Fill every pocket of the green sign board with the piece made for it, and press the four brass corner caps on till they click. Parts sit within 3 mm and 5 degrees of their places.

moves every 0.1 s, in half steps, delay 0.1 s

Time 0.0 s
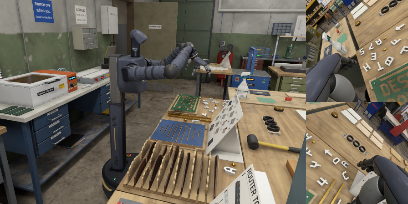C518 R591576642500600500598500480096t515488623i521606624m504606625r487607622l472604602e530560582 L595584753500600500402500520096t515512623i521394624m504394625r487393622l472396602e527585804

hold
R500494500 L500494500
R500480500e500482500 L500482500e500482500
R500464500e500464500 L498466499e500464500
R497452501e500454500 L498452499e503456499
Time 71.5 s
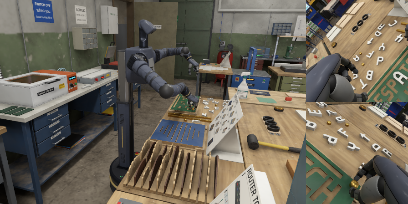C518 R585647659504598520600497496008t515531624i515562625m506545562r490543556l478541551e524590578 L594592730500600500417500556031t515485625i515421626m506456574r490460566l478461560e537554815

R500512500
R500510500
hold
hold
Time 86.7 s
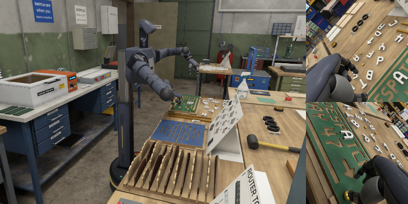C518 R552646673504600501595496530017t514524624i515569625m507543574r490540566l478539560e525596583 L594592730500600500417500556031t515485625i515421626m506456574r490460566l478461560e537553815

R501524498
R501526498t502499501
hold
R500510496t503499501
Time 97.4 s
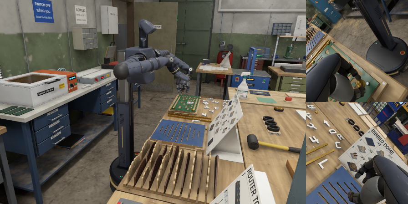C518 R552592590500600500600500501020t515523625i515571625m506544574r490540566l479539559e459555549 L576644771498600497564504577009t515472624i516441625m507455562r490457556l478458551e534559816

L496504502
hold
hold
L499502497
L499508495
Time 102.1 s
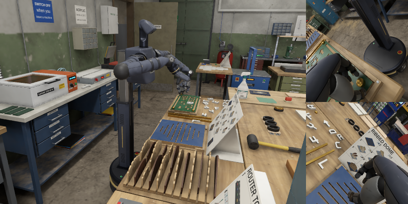C518 R552592590500600500600500501020t515523625i515571625m506544574r490540566l479539559e459555549 L575650771497600497565504576018t515476625i515429626m506457574r490459566l479461560e535561815

L500502500t500494500i500506500
L500504500
Lt500494500i500506500
Lt500494500i500506500
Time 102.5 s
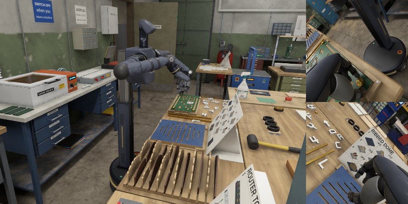C518 R552592590500600500600500501020t515523625i515571625m506544574r490540566l479539559e459555550 L575650771498600497565504576011t515472625i515435626m506457574r490459566l479461560e535561815

Lt500493500i500506500
Lt500492499i500502499
Lt501496499i501505499
Lt501492497i502509497m500500499r500500499l500500499
L498500499t501488496i502514496m500500497r500500497l500500497
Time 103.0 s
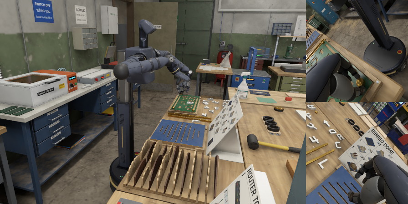C518 R552592590500600500600500501020t515523625i515571625m506544574r490540566l479539559e459555550 L575650771498600497565504576007t515469625i516437626m506457574r490459566l478461559e535561815

L498498499t501486496i502515496l501500497
L499496502i502513496m500500497r500500497
L499494502m500500497r500500497l501499498
Lt502486496m500500497l501500498
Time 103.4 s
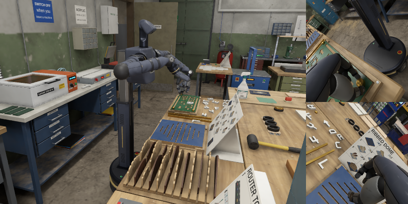C518 R553592590500600500600500501020t515523625i515571625m506544574r490540566l479539559e459555549 L575650771498600497565504576007t514469625i516438626m506456570r490460562l479460556e535561815

L500496500m500500497r500500497l500500498
Lm500500497l500500498
Lm500500497r500499497l500500498
Lt501489497i501510497r500500498
L500498500t500496499i500503499m500500501r500500501l500500501
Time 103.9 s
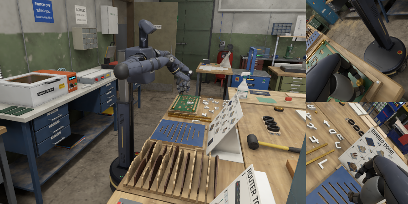C518 R553592590500600500600500501020t515523625i515571625m506544574r490540566l479539559e459555549 L575650771497600497565504576007t514469625i515438626m506456566r491460558l479460553e535561815

Lt500501500i500499500m500500502
Lt500502500i500498500
L500494500t500503500i500497500
L500486500t500504500i500496500
L498476499t501507500i500493500m500500502r500500502l500500502
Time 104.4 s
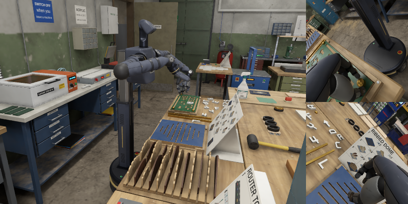C518 R552592590500600500600500501020t515523625i515571625m506544574r490540566l479539559e459555550 L575648771498600497565504576013t514473625i516434626m506456568r490459560l479460554e535560815

L498470499t501505499i500495499m500501503l501501503
L500468500m500501504r500500502
L500478500r500500502l500501502
Lt500499500i499500500m500500502l500500502
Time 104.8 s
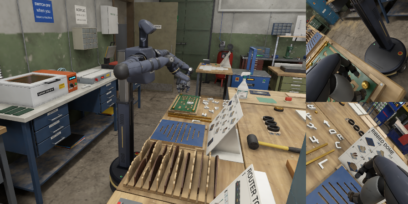C518 R552592590500600500600500501020t515523625i515571625m506544574r490540566l479539559e459555550 L575642771498600497565504576019t515477624i516429625m506457572r491460563l479461557e533558816

Lt500499500m500499502r500500502
Lr500500502l500500502
L502500497500498500500t500505500i500495500l500500501
L511500481500486500500t500513500i500488500r499500502
L522500457500470500500
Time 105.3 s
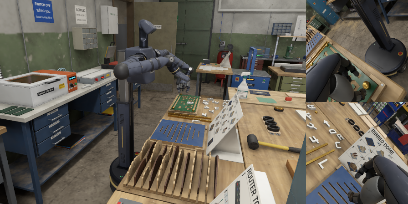C518 R552592590500600500600500501020t515523625i515571625m506544574r490540566l479539559e459555550 L576642770498600497563504577023t515479624i515426625m506456574r491460565l479461559e533558816

L534500432500454500500
L544500415500440500500
L551498403500430500500
L553498396501426498500
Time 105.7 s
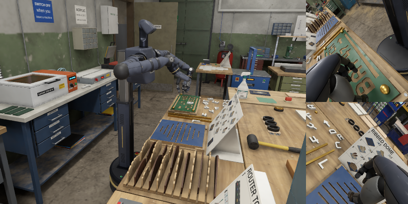C518 R552592590500600500600500501020t515523625i515571625m506544574r490540566l479539559e459555549 L582642757498600497536504593038t515489624i515417625m506456574r490460566l479461560e535560815

L551498400501430498500
L548498408499436497500
L544498415499440497500
L540498422498446499500
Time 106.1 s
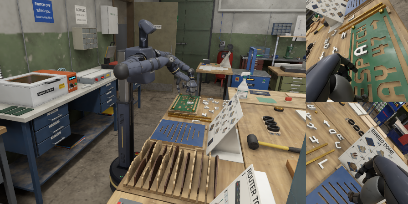C518 R552592590500600500600500501020t515523625i515571625m506544574r490540566l479539559e459555550 L595642734500600498480502598038t515490624i515417625m506456574r490460566l479461560e543566811

L537498427498450499500
L537498427501450498500
L539498421501446498500e545554454
L542498418501442498500e544572444
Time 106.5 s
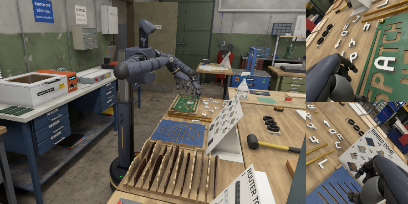C518 R552592590500600500600500501020t515523625i515571625m506544574r490540566l479539559e459555550 L603642717500600498445502583038t515490624i515417625m506456574r490460566l479461560e552574803

L548500412501436498500
L555498400501428498500
L560498392502422497500
L559498389502422497500
